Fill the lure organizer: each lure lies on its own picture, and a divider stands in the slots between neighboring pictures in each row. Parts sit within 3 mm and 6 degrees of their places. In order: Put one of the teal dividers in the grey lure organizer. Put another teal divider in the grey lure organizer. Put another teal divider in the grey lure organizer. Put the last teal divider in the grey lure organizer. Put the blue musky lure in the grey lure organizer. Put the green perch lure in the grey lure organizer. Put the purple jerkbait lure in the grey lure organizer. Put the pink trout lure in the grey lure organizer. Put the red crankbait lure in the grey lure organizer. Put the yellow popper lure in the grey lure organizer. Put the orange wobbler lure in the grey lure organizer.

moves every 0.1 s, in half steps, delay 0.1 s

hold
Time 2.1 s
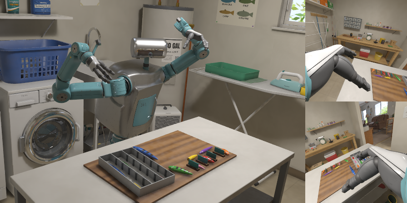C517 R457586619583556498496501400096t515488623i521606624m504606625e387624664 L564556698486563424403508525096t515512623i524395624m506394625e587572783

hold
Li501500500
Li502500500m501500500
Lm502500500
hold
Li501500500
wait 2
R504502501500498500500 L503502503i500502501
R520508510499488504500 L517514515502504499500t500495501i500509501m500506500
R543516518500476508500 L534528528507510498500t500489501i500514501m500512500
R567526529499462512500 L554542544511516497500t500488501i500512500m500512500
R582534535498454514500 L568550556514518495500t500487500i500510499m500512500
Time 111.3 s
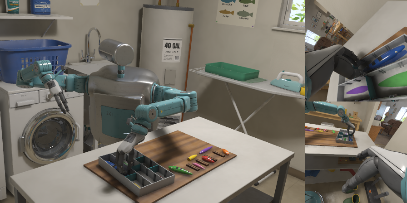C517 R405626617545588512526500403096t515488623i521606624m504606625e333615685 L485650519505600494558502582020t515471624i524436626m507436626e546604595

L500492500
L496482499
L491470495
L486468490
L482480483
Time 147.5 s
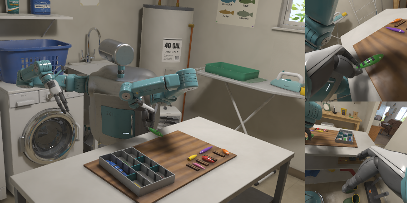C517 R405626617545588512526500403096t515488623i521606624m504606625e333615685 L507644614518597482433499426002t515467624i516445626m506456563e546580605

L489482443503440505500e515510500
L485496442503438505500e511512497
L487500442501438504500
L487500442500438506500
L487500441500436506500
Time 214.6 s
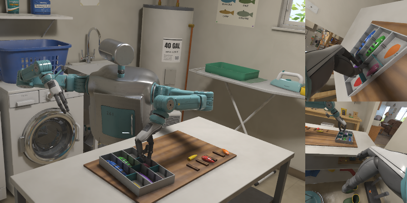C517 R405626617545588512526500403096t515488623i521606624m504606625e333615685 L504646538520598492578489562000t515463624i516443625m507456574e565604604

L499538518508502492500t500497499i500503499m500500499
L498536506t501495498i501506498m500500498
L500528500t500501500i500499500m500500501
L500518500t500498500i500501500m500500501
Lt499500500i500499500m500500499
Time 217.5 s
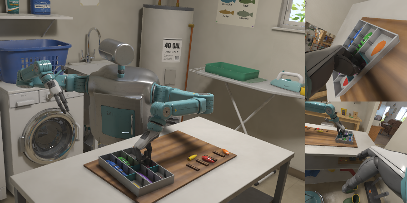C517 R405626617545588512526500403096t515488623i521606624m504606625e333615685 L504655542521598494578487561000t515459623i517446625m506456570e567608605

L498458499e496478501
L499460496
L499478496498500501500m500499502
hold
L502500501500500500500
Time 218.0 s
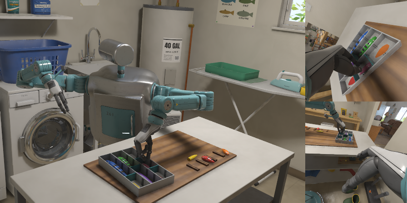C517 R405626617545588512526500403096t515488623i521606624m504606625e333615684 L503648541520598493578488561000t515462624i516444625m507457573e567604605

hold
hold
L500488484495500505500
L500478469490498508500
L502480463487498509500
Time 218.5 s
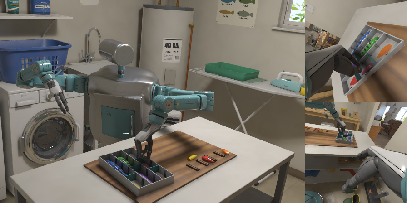C517 R405626617545588512526500403096t515488623i521606624m504606625e333615684 L504645538517598490578492562000t515463624i516444625m507456574e567604605

L501488465489500509500
L502494478492500506500
L500498492
hold
hold
hold
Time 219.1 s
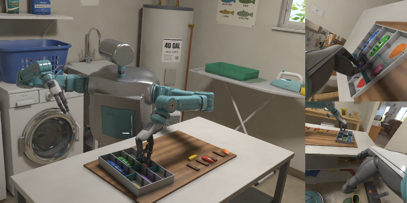C517 R405626617545588512526500403096t515488623i521606624m504606625e333615684 L504644533513598484578499562000t515463624i516444625m507456574e567605604

L499510520508502494500
L498520539516504486500
L498528539516504486500
L498534531513502489500
L500538516508502494500
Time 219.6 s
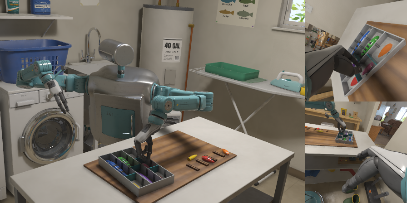C517 R405626617545588512526500403096t515488623i521606624m504606625e333615684 L504649540522597494579486559000t515463624i516444625m507456574e566605604

L498536506
L500528500e502502501
L500518500e500498500
hold
hold
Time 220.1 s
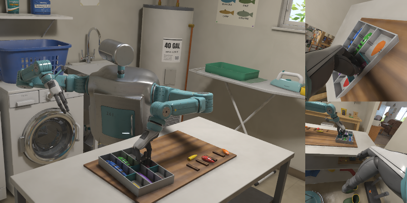C517 R405626617545588512526500403096t515488623i521606624m504606625e333616684 L503655541523597495579485559000t515462624i516445625m507456574e566606604

hold
hold
L500500500497500503500
L498498501494500509500
L498492501
L498486499
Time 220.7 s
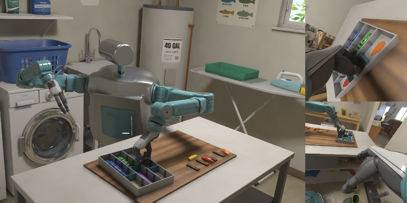C517 R405626617545588512526500403096t515488623i521606624m504606625e333616684 L503655541519598492580489559000t515462624i516444625m507456574e568607605

L498468499
L501454496499498502500
L503456482495498505500
L503466466490496508500
L503478459490496508500
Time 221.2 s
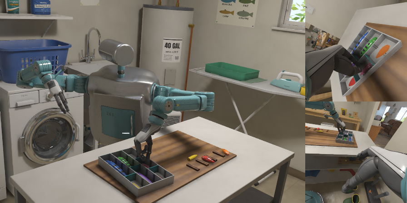C517 R405626617545588512526500403096t515488623i521606624m504606625e333616684 L503646539517598490580493560000t515462624i516444625m507456574e567605605

L501488465490496508500
L501496480
hold
hold
hold
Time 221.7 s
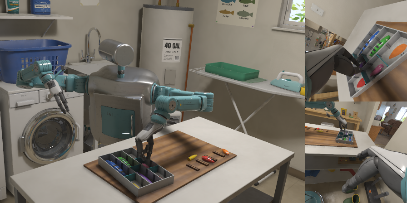C517 R405626617545588512526500403096t515488623i521606624m504606625e333616684 L503644532513598485578500562000t515462624i516444625m507456574e566605604

L499510520508502494500
L496520538514504487500
L495530540514504485500
L497534532513502489500
L499538518508500494500e500502500
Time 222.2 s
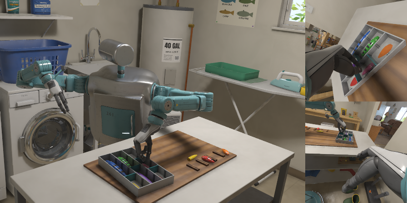C517 R405626617545588512526500403096t515488623i521606624m504606625e333616684 L503650541522597495579486560000t515462624i516444625m507456574e566606604

L498536506
L500526500
L500518500
L500508500
hold
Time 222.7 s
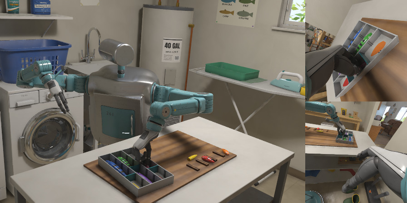C517 R405626617545588512526500403096t515488623i521606624m504606625e333615684 L503655541522597495579485560000t515462624i516444625m507456574e566607604

hold
hold
L500502500496500505500
L500498500494500509500
L501494498
L501486498
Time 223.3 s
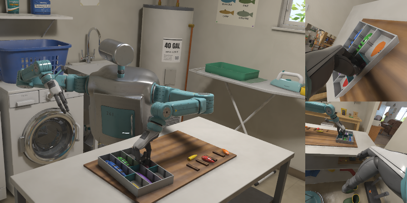C517 R405626617545588512526500403096t515488623i521606624m504606625e333615684 L503655541519598492579490560000t515462624i516444625m507456574e568608605

L498470499
L499454498499500502500
L501454482495498505500
L504464464490498508500
L505478460490498508500
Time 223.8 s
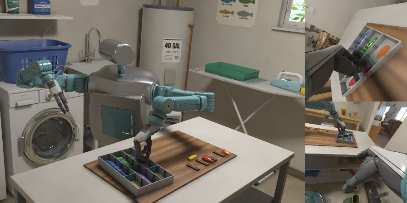C517 R405626617545588512526500403096t515488623i521606624m504606625e333615684 L503646538516598490579493561000t515462624i516444625m507456574e567605605

L503488466490498506500
L501496480
hold
hold
L500500500
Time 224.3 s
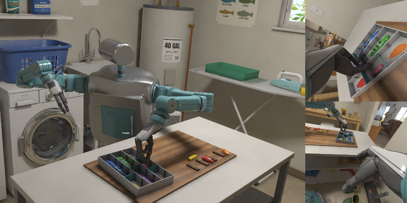C517 R405626617545588512526500403096t515488623i521606624m504606625e333615684 L503644532513598484578499562000t515462624i516444625m507456574e566606604

hold
L499504512503502497500
L498514531510502492500e501492502
L497524541513504491500e501490502
L496532536513504491500e503500503
L497536526508502494500
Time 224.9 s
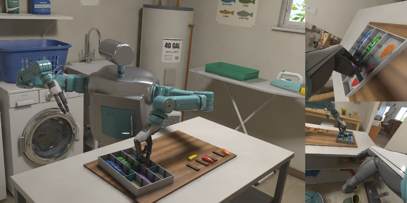C517 R405626617545588512526500403096t515488623i521606624m504606625e333615684 L503649540519598492580489559000t515462624i516444625m507456574e566605604

L499538512
L499532502502500499500
L500522500
L500512500
L500506500
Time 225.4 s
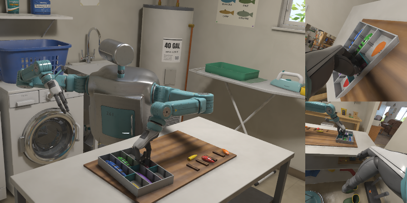C517 R405626617545588512526500403096t515488623i521606624m504606625e333615684 L503655541520598493580488559000t515462624i516444625m507456574e567607604

hold
hold
hold
L500502500496500505500
L498498499494500509500
L501494498494500507500
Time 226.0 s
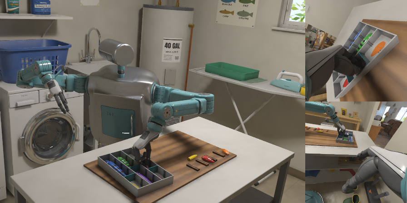C517 R405626617545588512526500403096t515488623i521606624m504606625e333615684 L502655541517598491580491559000t515462624i516444625m507456574e568608605

L501486498
L500468500
L499454496
L501456482497498503500
L503466466493496504500
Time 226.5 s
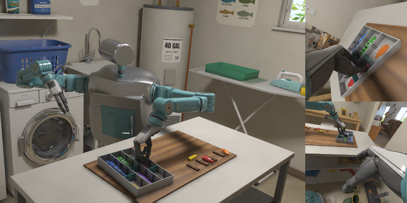C517 R405626617545588512526500403096t515488623i521606624m504606625e333615684 L502647539515598489580494560000t515462624i516444625m507456574e568606605

L503476459491496504500
L501486465493498504500
L501496480495498503500e496494499
hold
hold
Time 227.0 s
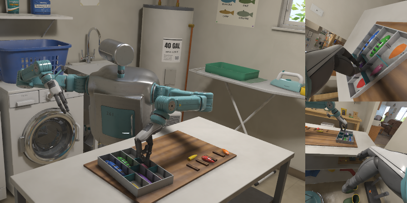C517 R405626617545588512526500403096t515488623i521606624m504606625e333615684 L503644532513598484578500562000t515462624i516444625m507456574e566605604

hold
hold
L497510520505500497500
L495520540507498496500
L494528544507498496500
L495534534507498496500
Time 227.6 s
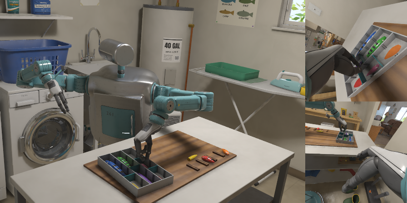C517 R405626617545588512526500403096t515488623i521606624m504606625e333615684 L502647538515598488578496563000t515462624i516444625m507456574e568605605

L497538518
L498536506
L499526502
L500518500
hold
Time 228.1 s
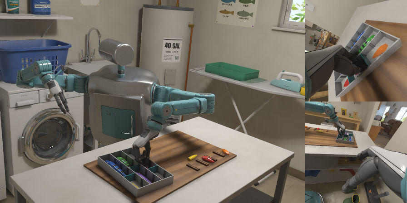C517 R405626617545588512526500403096t515488623i521606624m504606625e333615684 L502655541516598490577493563000t515462624i516444625m507456574e568608605

L500504500
hold
hold
L501502498497500503500
L502498494494500509500
L503494497
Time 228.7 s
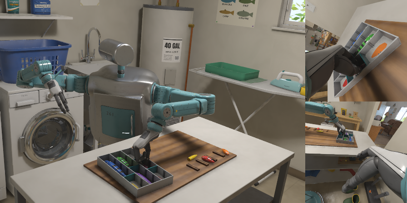C517 R405626617545588512526500403096t515488623i521606624m504606625e333615684 L502655540514598488578497563000t515462624i516444625m507456574e570609606

L502486499
L500470500
L499456496
L501456482498502499500
L503464466496502499500e482480491
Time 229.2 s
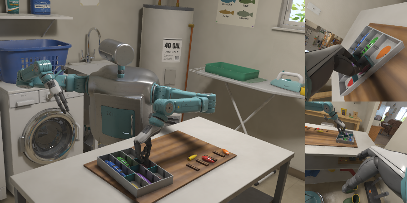C517 R405626617545588512526500403096t515488623i521606624m504606625e333615684 L502647538513598487578499563000t515462624i516444625m507456574e569607606

L502476461496502499500
L503486466496502499500
L501496480
hold
hold
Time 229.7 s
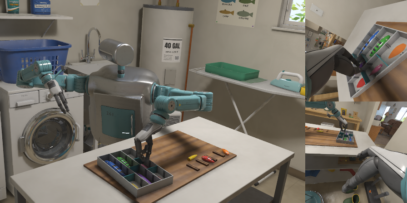C517 R405626617545588512526500403096t515488623i521606624m504606625e333615684 L502644532513598485579499562000t515462624i516444625m507456574e565605604

hold
L523502513498498499500t500504500i499496500
L551502526497496497500
L582502543497492497500t500504500
L601504555497490497500i500498500
L612504560495490495500
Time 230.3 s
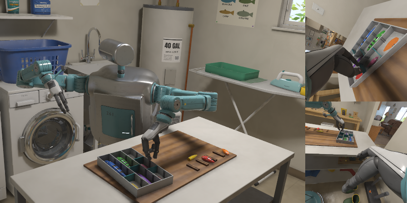C517 R405626617545588512526500403096t515488623i521606624m504606625e333615684 L518644540516597482575500566004t515467624i516440625m507456574e578608614

L614504562495490495500
L614506562495490495500
L614506562495490495500
L612504562497490495500
L608504559497492495500
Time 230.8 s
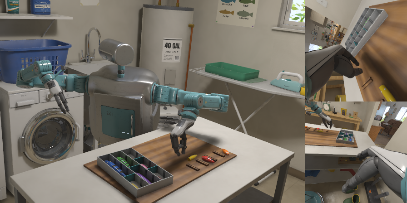C517 R405626617545588512526500403096t515488623i521606624m504606625e333615685 L545645554521595479570500572004t515467624i516440625m507456574e595617639

L596504551497492495500e523536581
L582504543497492495500e517532565
L560504531e508526546
Re501504498 L542500522499496498500e504516530
Re501494502 L522500512501498498500
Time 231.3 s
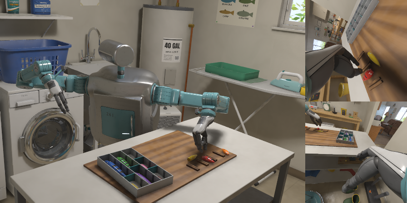C517 R405626617545588512526500403096t515488623i521606624m504606625e333616684 L568646566526594478565500576004t515467624i516440625m507456574e599624655

L507500504
hold
hold
hold
L500514500500504500500t501499500
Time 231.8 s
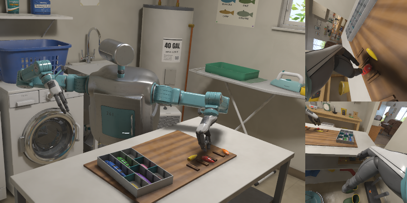C517 R405626617545588512526500403096t515488623i521606624m504606625e333615684 L569646567526594478565499576004t515467624i516440625m507456574e599624656

L498528499500508500500t501495499i501504499m500500499
L500534500500508500500t500498500i500502500m499500500
L500528500t500498500
L500520500t500496499i500504499m500500499
L498514499t500501500i499500500m500500501
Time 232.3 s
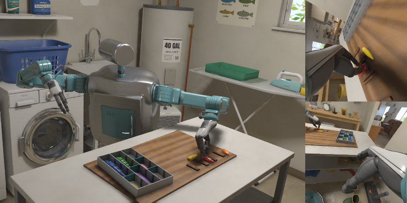C517 R405626617545588512526500403096t515488623i521606624m504606625e333615684 L569653567525594477568499573000t515464624i516442625m506456574e599625658

Lt500497499i500504499m500500499
Lt500496499i500504499m500500497
Li501504499
Lt500498500i500501500m500500497
L502502501m500500497
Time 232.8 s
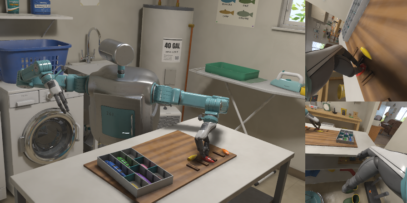C517 R405626617545588512526500403096t515488623i521606624m504606625e333615684 L568654567525594477568500573000t515461623i516445625m506456571e599625658

L504502499m500500497
L508500494m500500497
L511500489t501500500
L514500487
L514500487t501501500i500499500m500500501
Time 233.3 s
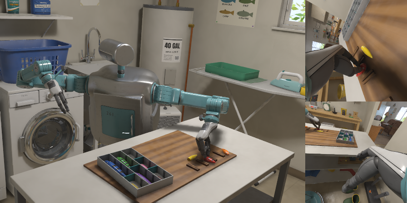C517 R405626617545588512526500403096t515488623i521606624m504606625e333615684 L570654565525594477568500573000t515461624i516445625m506456567e599624657

L514500487t500502500i500498500
L512500487t500501500i500499500m500501503
L514500487
L513500489t500496499i500504499m500500501
L511500489i500503499m500500498
